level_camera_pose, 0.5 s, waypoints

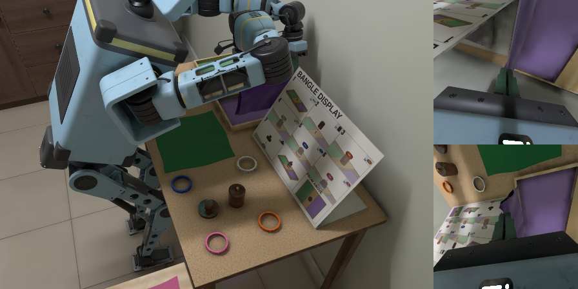R 112 824 1046, 13 93 -35, -32 37 87, 2. L 281 828 1113, 13 93 -35, -32 37 87, 2. Base. Camera 1011, 1 73 68, 100 -1 0
R528706511513593465468537587002 L570707528513593465468537587002 B500500500

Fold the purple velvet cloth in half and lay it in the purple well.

R528706511513593465468537587000 L570707528512593465468538587000
